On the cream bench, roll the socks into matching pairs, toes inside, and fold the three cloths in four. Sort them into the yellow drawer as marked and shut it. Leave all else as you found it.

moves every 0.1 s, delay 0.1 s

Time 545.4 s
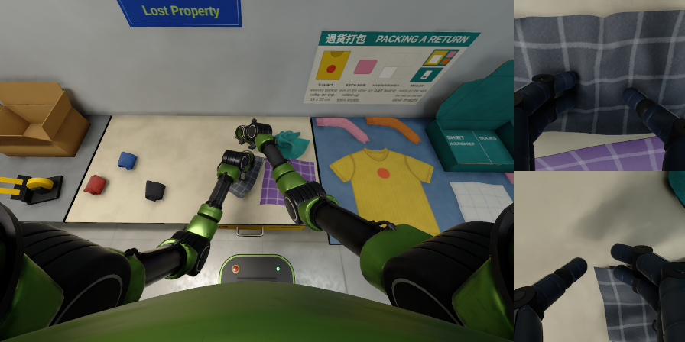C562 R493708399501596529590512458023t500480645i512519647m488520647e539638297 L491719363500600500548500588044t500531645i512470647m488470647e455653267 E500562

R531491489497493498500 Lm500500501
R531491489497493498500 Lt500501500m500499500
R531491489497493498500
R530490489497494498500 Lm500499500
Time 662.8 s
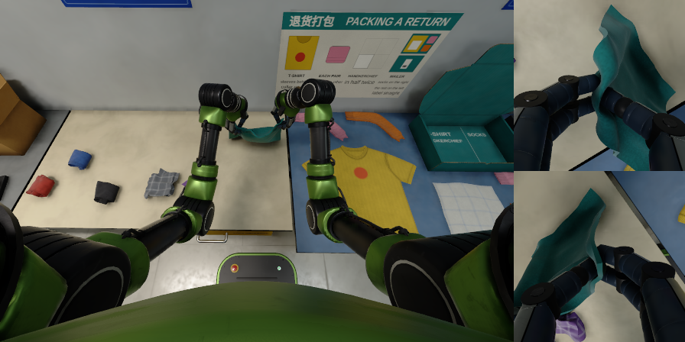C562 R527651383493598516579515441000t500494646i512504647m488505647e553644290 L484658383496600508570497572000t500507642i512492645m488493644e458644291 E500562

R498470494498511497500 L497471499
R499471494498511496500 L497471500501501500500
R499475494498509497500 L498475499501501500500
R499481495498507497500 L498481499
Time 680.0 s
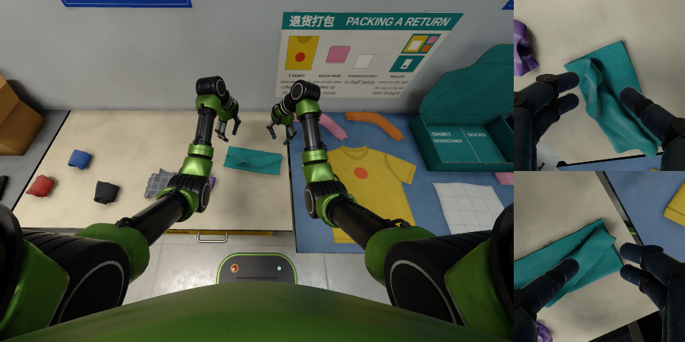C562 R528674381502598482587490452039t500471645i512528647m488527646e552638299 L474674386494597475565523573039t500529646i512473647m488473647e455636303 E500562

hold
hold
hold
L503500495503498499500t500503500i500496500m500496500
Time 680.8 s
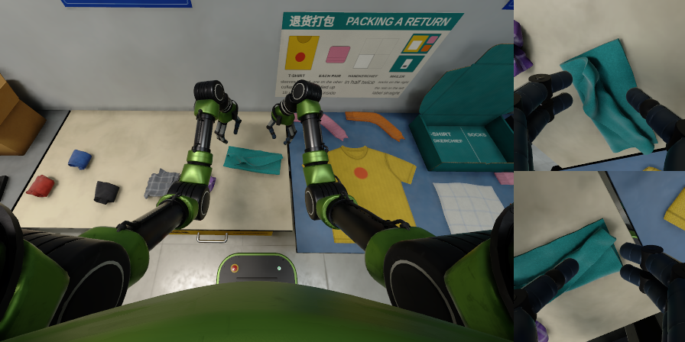C562 R528673381501599483589491454039t500471645i512528647m488527646e552639299 L475673384497598483564515576058t500538646i512463647m488464647e455640298 E500562

L513502478516493493500t500513499m500486499
L514503478516493494500
L514503478516493494500m500498500
L515504478516493493500
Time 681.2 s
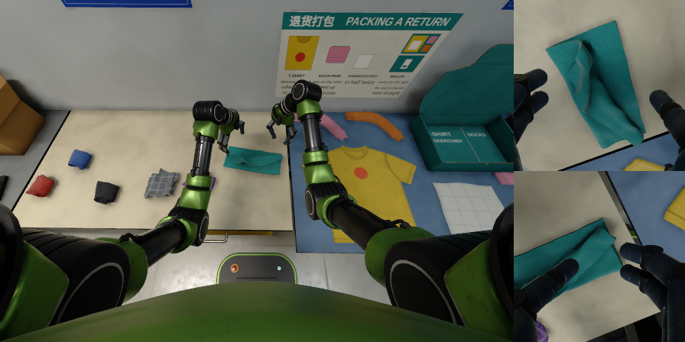C562 R528673381501599483589491454039t500471645i512528647m488527646e552639299 L480674378506600502557495582098t500559645i512443646m488443646e454648281 E500562

L515505479516493493500
L518508479515493493500
L520510481515493493500
L522514482514494492500
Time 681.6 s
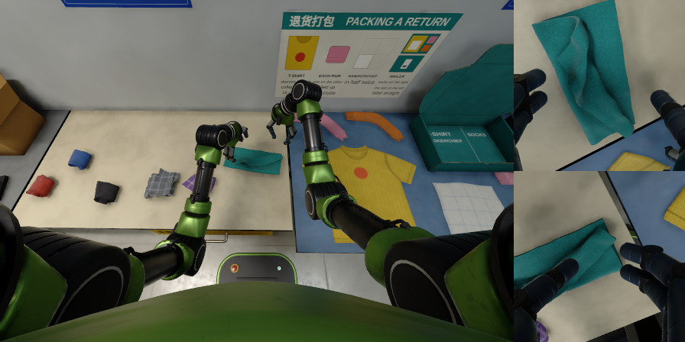C562 R528673381501599483589491454039t500471645i512528647m488527646e552639299 L486676371513597522549475584100t500559645i512443646m488442646e452654264 E500562

L521516484514494492500
L515521489512496494500
L509525493510498495500
L504524497507500497500
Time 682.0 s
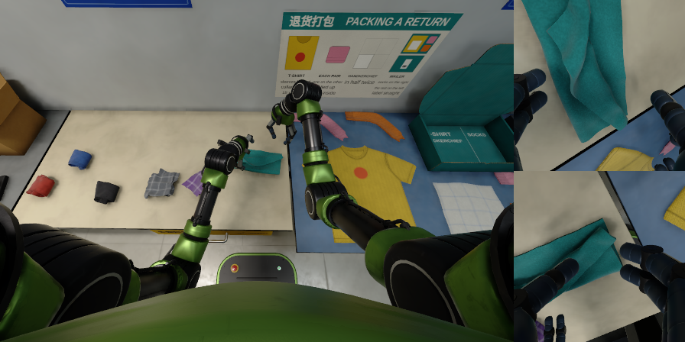C562 R528673381501599483589491454039t500471645i512528647m488527646e552639299 L493682366519590538540457581100t500559645i512443646m488442646e449655250 E500562

L502520499505500498500
hold
hold
L500501499
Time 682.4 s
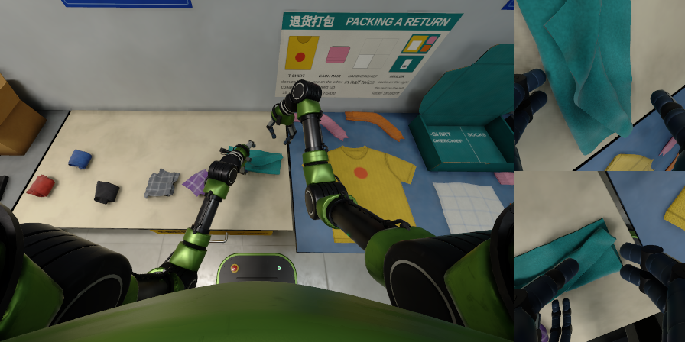C562 R528673381501599483589491454039t500471645i512528647m488527646e552639299 L494689366521587544538451578100t500559645i512443646m488442646e447655246 E500562

L500500499
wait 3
L501499500
hold
hold
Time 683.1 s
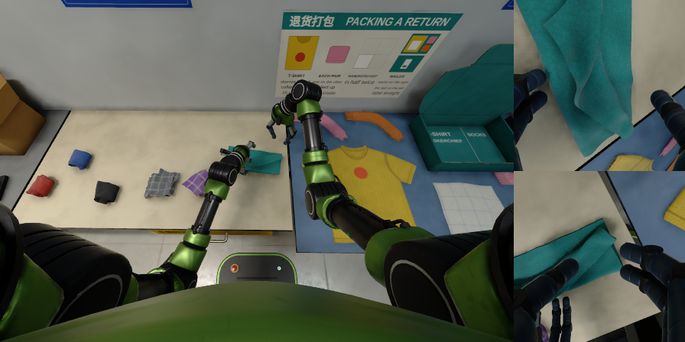C562 R528673381501599483589491454039t500471645i512528647m488527646e552639299 L494689366521587545538451578100t500559645i512443646m488442646e447655246 E500562

hold
L501499502
L501499505
L501499509
L501500512
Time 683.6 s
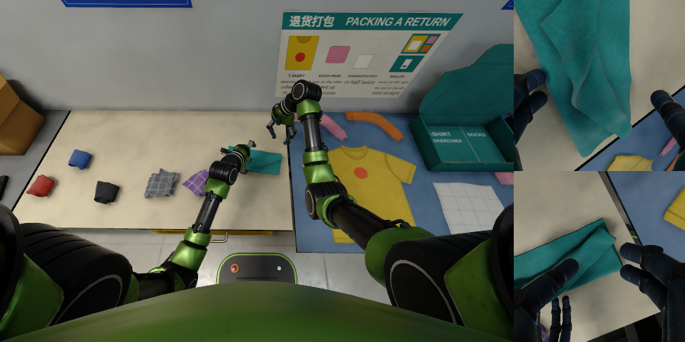C562 R528673381501599483589491454039t500471645i512528647m488527646e552639299 L495689367521587545538450578100t500559645i512443646m488442646e448655247 E500562

L502501513
L502500514
L502500514
L501499514
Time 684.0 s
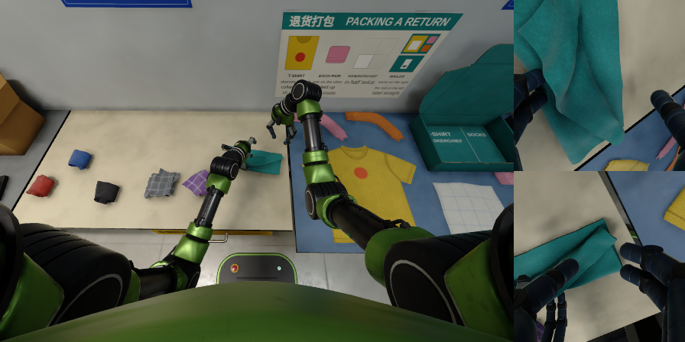C562 R528673381501599483589491454039t500471645i512528647m488527646e552639299 L495690372521587545538451578100t500559645i512443646m488442646e449655251 E500562

L502498514499500500500
L502496514498500501500
L502495514498500501500
L502495514497500501500
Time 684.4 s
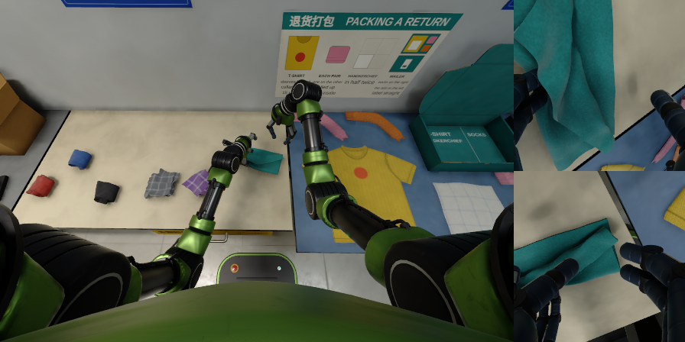C562 R528673381501599483589491454039t500471645i512528647m488527646e552639299 L496689377521587544538452579100t500559645i512443646m488442646e451655256 E500562

L502494514497500501500
L502494513496500502500
L502494513496500502500
L502495514496500502500
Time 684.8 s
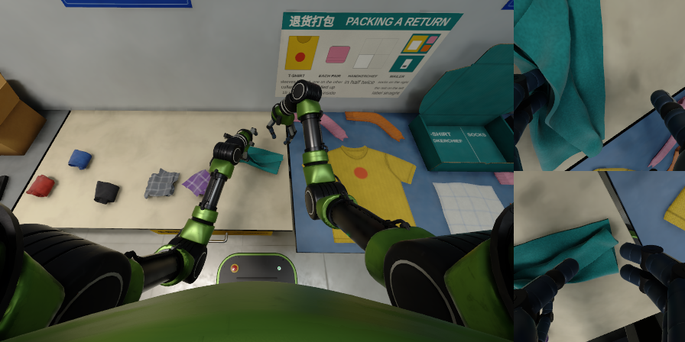C562 R528673381501599483589491454039t500471645i512528647m488527646e552639299 L497688382520590540539455581100t500559645i512442646m488442646e453654263 E500562

L502497514496500502500
L502497515496500502500
L502499514496500502500
L502501514497500502500
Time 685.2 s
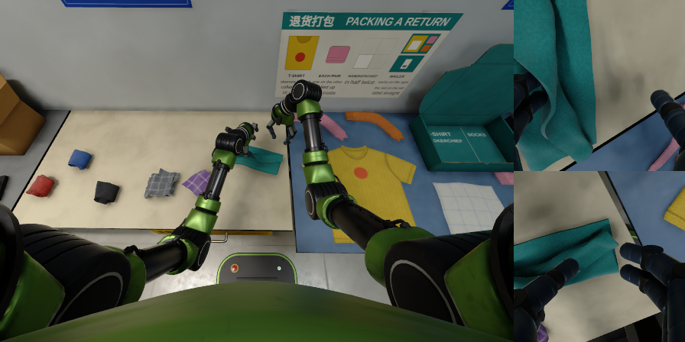C562 R528673381501599483589491454039t500471645i512528647m488527646e552639299 L497687387518592535540461583100t500559645i512442646m488442646e455652270 E500562

L501502514497500502500
L501503514497500502500
L501504514496500502500
L502504513
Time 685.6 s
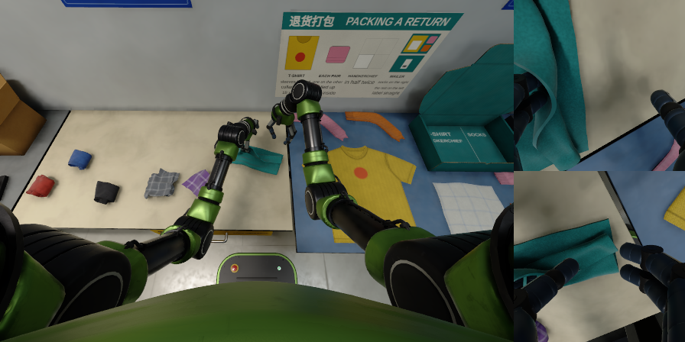C562 R528673381501599483589491454039t500471645i512528647m488527646e552639299 L498688392515594531541465584100t500559645i512442646m488442646e457650277 E500562

L502505513497500501500
L502505513497500501500
L501505513497500502500
L501504513497500502500
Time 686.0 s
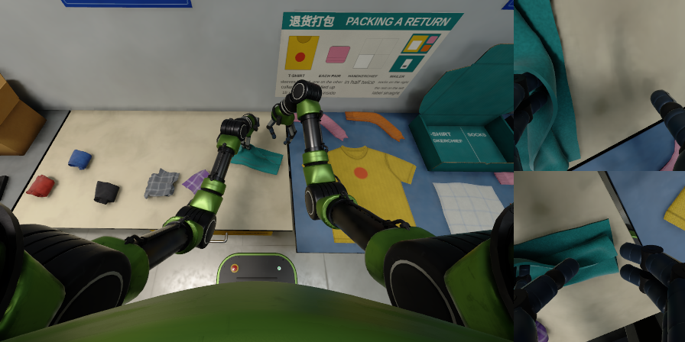C562 R528673381501599483589491454039t500471645i512528647m488527646e552639299 L499690397514595527542469586100t500559645i512442646m488442646e459647284 E500562

L500502514497500502500
L500498514496500502500
L499496513496500502500
L499493513496500502500
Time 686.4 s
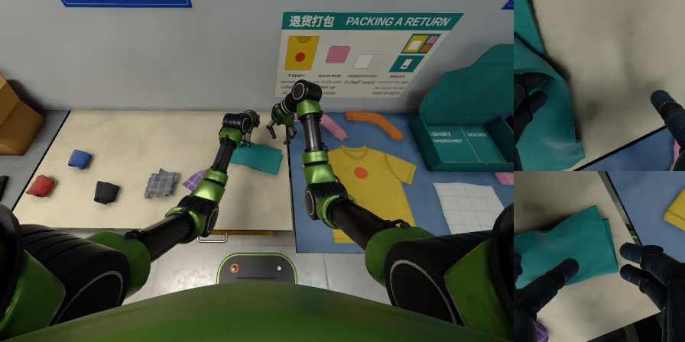C562 R528673381501599483589491454039t500471645i512528647m488527646e552639299 L499691402511597523542474587100t500559645i512442646m488442646e461643291 E500562

L499493510497500502500
L499494507497500501500
L499496503
hold
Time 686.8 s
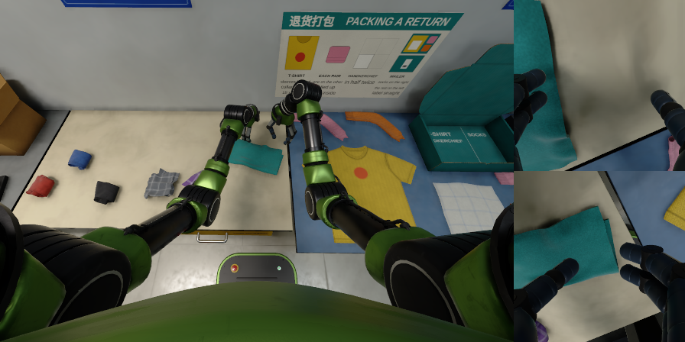C562 R528673381501599483589491454039t500471645i512528647m488527646e552639299 L498689406509598519543479588100t500559645i512442646m488442646e462639297 E500562

hold
hold
R506497496502500500500 L497497498500502501500t500495500i500505500m500505500
R514493493504500500500 L494496495500505501500t500488500i500513500m500512500
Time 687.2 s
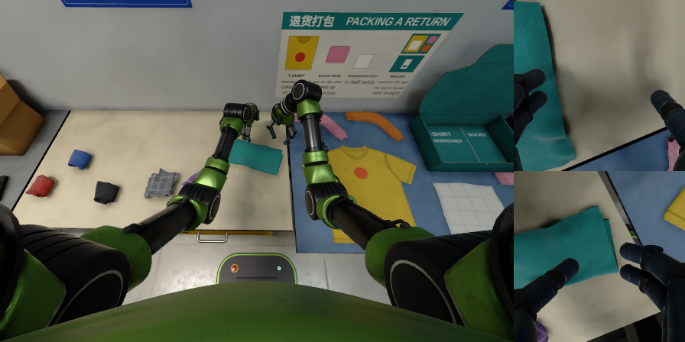C562 R528673381501599483589491454039t500471645i512528647m488527646e552639299 L498689407509598518543480588100t500559645i512443646m488442646e462639298 E500562

R524488488507500500500 L490494492499509501500t500488500i500513500m500512500
R532484485509500501500 L487492489498512501500t500488500i500513500m500512500
R536482482510500501500 L485490488498514501500t500488500i500513500m500512500
R538482481510500500500 L485491487497514501500t500488500i500511500m500512500
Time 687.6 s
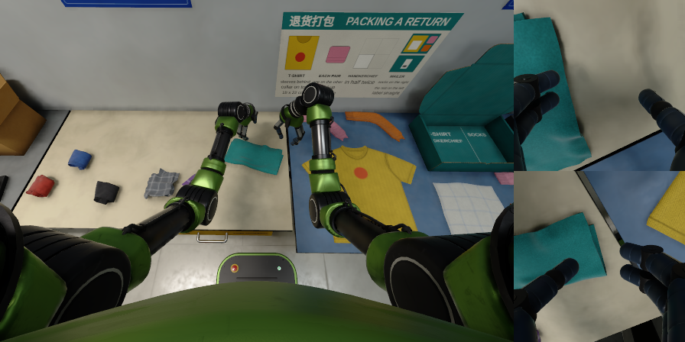C562 R537669377501600492589496454039t500471645i512528647m488527646e555642293 L495687404510598516553482583072t500546645i512457646m488455646e460640297 E500562

R538482482510500500500 L484492487497514502500t500494500i500505500m500505500
R538483482509500500500 L485493487497515502500i500502500m500502500
R537485482509501500500 L486495488498516502500t500495500i500503500m500503500
R537489482508501500500 L487496488498517501500t500487498i500510499m500510499
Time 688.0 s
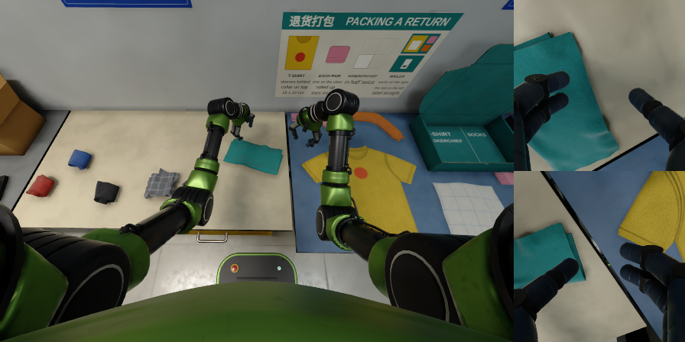C562 R551663371500600505589502454039t500472645i512528647m488527646e560647285 L489684400510599511567486573057t500537645i512464646m488463647e457641296 E500562

R536493482508501500500 L487497488499519501500t500497500i500502500m500503500
R535496482507501500500 L487497488499520501500t500502500i500499500
R535498483507501500500 L488499488499521501500
R535500483507501500500 L489499489499521501500
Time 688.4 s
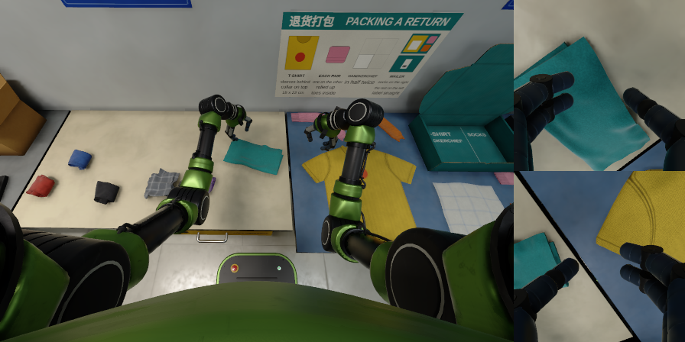C562 R563660365500599515588507453039t500472645i512528647m488527646e564650277 L485684396510599507582487555048t500533645i512468646m488467646e454641296 E500562

R535500483507501500500 L489500489499521501500
R535500482507501499500 L489501489500521501500
R535499482506501499500 L489501488500521501500
R535499482506501500500 L489501488499521501500
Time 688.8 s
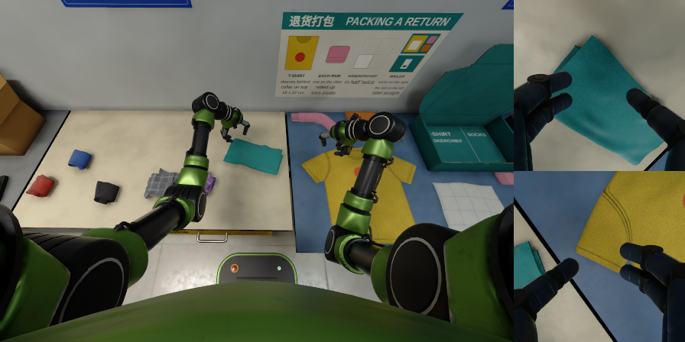C562 R576661360500597523587511453039t500472645i512528647m488527646e566652269 L481684392510599504594489532051t500535645i512466646m488467646e452640298 E500562

R535499483507501500500 L489501488499521502500
R535500483507501500500 L489501488499521502500
R535500483507501500500 L489501488499521501500
R535500482507501500500 L489501488499521501500
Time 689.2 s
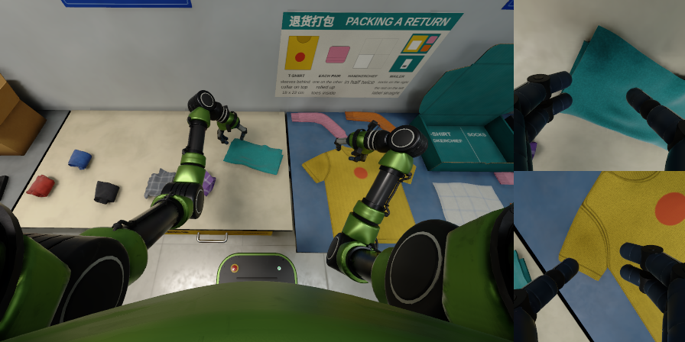C562 R588661354500595531587516453039t500472645i512528647m488527646e567653263 L477685388509600501599491507051t500535645i512466646m488467646e451639300 E500562

R535499482507501500500 L489501488499521501500
R533500483507501500500 L489500489499521501500
R528499486505501499500 L491500490499518501500
R522500489504501499500 L493500492500513501500
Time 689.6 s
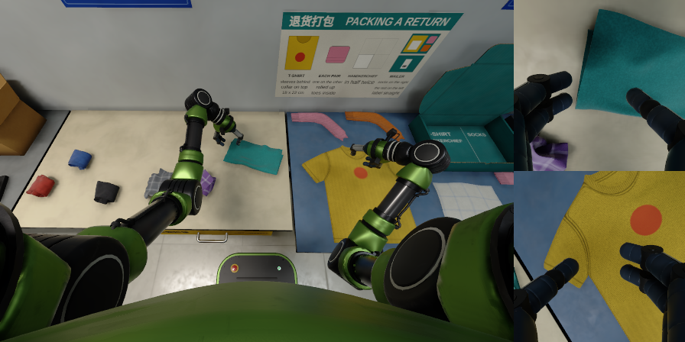C562 R601661349500592540586520453039t500472645i512528647m488527646e568654259 L473685384508600498598492482051t500535645i512466646m488467646e449637302 E500562

R513499493 L496500495500508501500
hold
hold
hold
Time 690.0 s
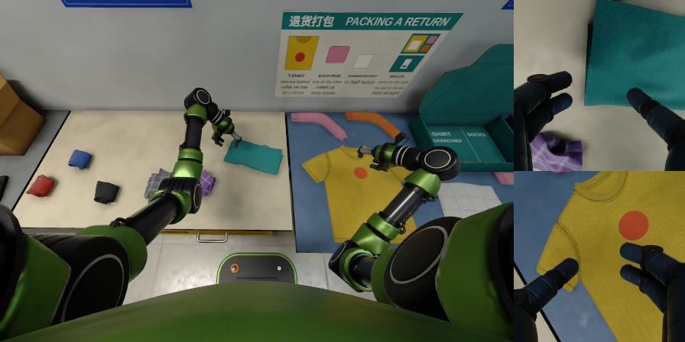C562 R605660347501591542586521453039t500472645i512528647m488527646e569654258 L472685383507600498596493472051t500535645i512466646m488467646e449637303 E500562

hold
hold
L499500498
L498500498
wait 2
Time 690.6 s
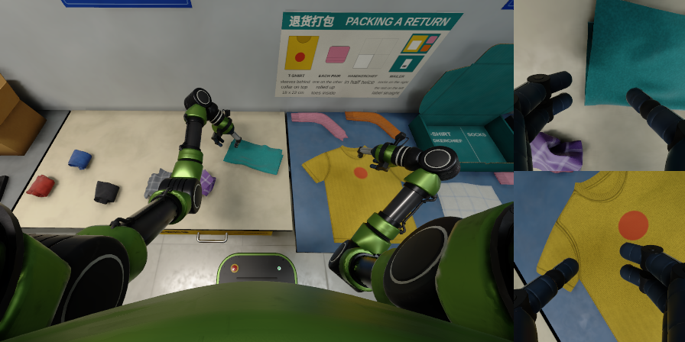C562 R605660347501591542586521453039t500472645i512528647m488527646e569654258 L472685383506600498596493472051t500535645i512466646m488467646e449637303 E500562

hold
L501503499
L502507499
L503512499
L503516499
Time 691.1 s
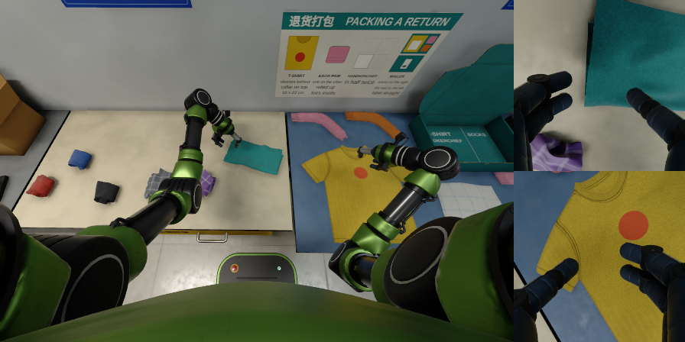C562 R605660347501591542586521453039t500472645i512528647m488527646e569654258 L472687383506600497596493473051t500535645i512466646m488467646e449637303 E500562

L504518500500501500500
L504519500
L504519500
L504519499
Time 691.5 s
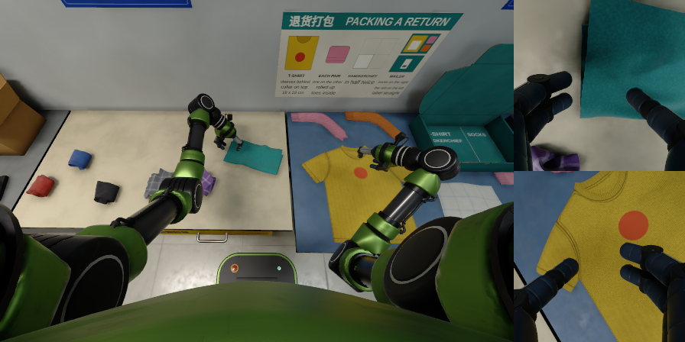C562 R605660347501591542586521453039t500472645i512528647m488527646e569654258 L474693383506600497596493472051t500535645i512466646m488467646e450637303 E500562

L503516499
L503512499
L501506499501501500500
hold
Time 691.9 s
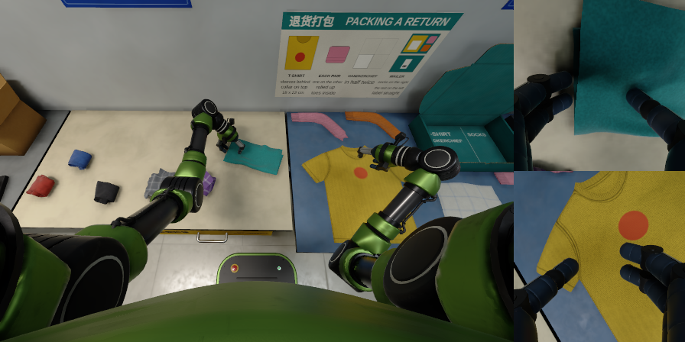C562 R605660347501591542586521453039t500472645i512528647m488527646e569654258 L475699383506600497596493472051t500535645i512466646m488467646e450636303 E500562

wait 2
L500502499t500501501i500500501
L500503499m500499501
hold
Li500499501
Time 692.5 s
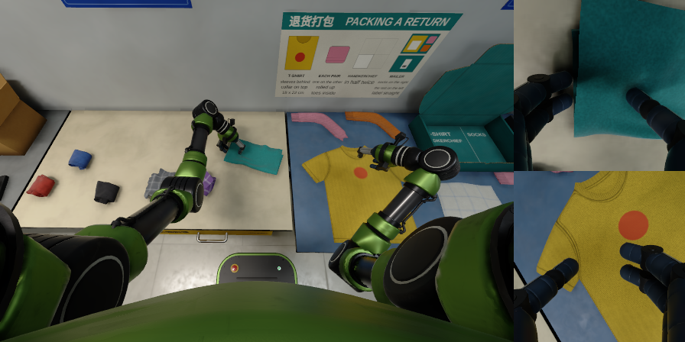C562 R605660347501591542586521453039t500472645i512528647m488527646e569654259 L475699383506600498595494471051t500535646i512466646m488467646e450636304 E500562

hold
Lt500502500m500498500
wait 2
Lt500491500i500508500m500508500
L500503498500500501500t500488500i500512500m500512500
Lt500488500i500512500m500512500
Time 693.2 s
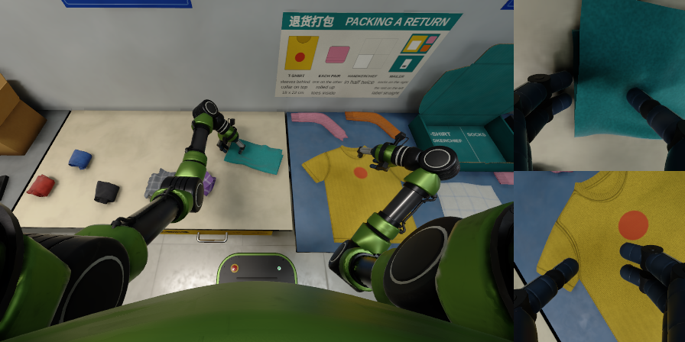C562 R605660347501591542586521453039t500472645i512528647m488527646e569654259 L475699384506600498595494471051t500534646i512467647m488467647e450636304 E500562

Lt500487500i500512500m500512500
L498504498t500494499i500503499m500503499
Lt500486495i500509497m500509497
Lt500479492i500515495m500515495
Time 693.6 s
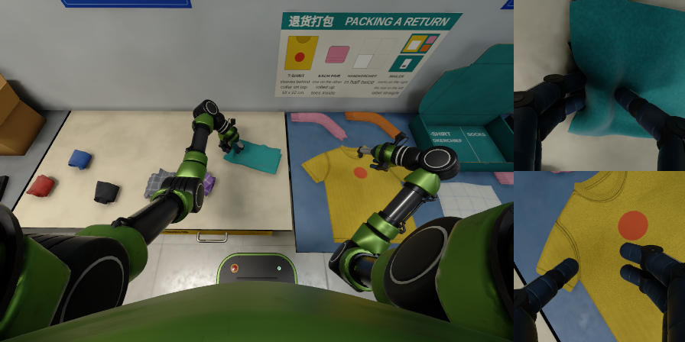C562 R605661347501591542586521453039t500472645i512528647m488527646e569654259 L476699384506600498595494471025t500522646i512480647m488480647e450636304 E500562

L498503499t500479492i500516495m500516495
hold
L499502498t500489496i500510497m500510497
Lt500490496i500509497m500509497
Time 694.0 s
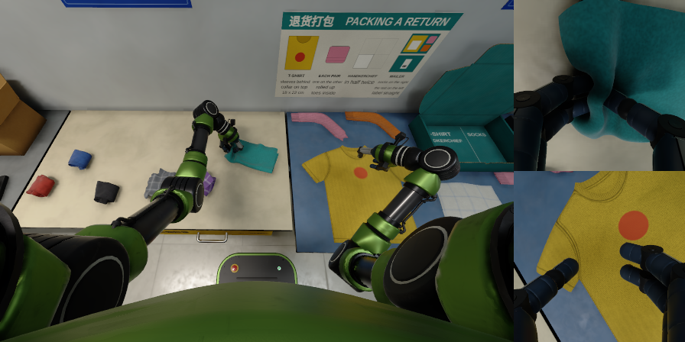C562 R605660347501591542586521453039t500472645i512528647m488527646e569654258 L475700383505600498595494471004t500510641i512488644m488489644e451636304 E500562

L499503498t500491497i500508498m500508498
L499504498t500492498i500507498m500507498
Lt500494499i500506499m500506499
Lt500495499i500505499m500505499
Lt500498500i500503499m500503499
Lt500500501i500502500m500502500
Lt500501501i500501500m500500501
Lt500503502i500500501m500500501
Li500499500m500499500
